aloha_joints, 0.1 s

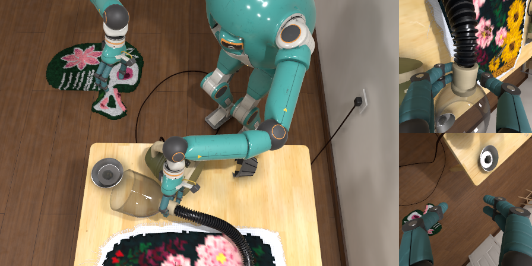R joints 106 55 -46 103 76 -101 56, 578 -111 231, 37 10 -92, 91 17 38, 66, tips 0 -42 146, 12 41 146, -12 41 146. L joints 94 54 -43 72 49 -93 -129, 717 310 136, 39 24 -89, 84 30 46, 34, tips 0 25 145, 12 -26 146, -12 -27 146. Torso joints 369. Camera 878 610 1354, -30 -31 -90, -72 70 0
[1.649, 0.939, -0.747, 1.259, 0.858, -1.631, -2.255, 0.27, 0.000, 0.025, 0.145, 0.012, -0.026, 0.146, -0.012, -0.027, 0.146, 1.844, 0.966, -0.797, 1.796, 1.324, -1.754, 0.970, 0.53, 0.000, -0.042, 0.146, 0.012, 0.041, 0.146, -0.012, 0.041, 0.146, 0.369]

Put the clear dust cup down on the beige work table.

[1.513, 1.023, -0.650, 1.299, 0.932, -1.536, -2.206, 0.16, 0.000, -0.002, 0.133, 0.012, -0.002, 0.138, -0.012, -0.002, 0.138, 1.843, 0.966, -0.797, 1.796, 1.324, -1.754, 0.970, 0.53, 0.000, -0.043, 0.145, 0.012, 0.040, 0.146, -0.012, 0.041, 0.146, 0.369]
